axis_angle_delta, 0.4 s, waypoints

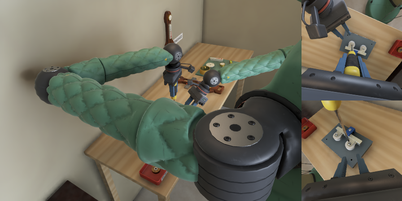R 638 -135 71, 19 64 -74, 96 -28 0, 30. L 655 -72 205, 1 0 -100, -51 86 -1, 30. Camera -56 457 848, 69 -38 -61, -55 -83 -10

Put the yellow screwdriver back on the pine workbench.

right position: -0.1 0.0 0.0
left position: -0.1 4.0 1.7; rotation: -0.35 0.10 0.93 34.1; gripper: 0.0
